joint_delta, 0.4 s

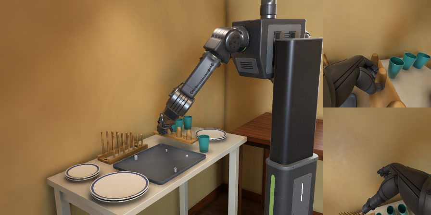R joints 33 29 -17 101 -103 54 -132, 580 -85 1252, -3 96 -29, 100 4 0, 81, tips 13 -10 103, 18 89 104, 3 90 105, -11 90 102, -24 88 86. L joints 9 40 -38 79 44 -9 56, 522 224 879, 27 -68 -69, -93 -36 0, 22, tips 12 -21 104, 18 -56 106, 3 -55 105, -10 -49 102, -23 -51 92. Torso joints 911. Base. Camera -861 1039 1386, 85 -48 -23, -49 -87 -3

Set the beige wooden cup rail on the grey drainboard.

R499501500502499500501500 L419547604654448403558485t504482495i499512496m501504498r500500500l500499500
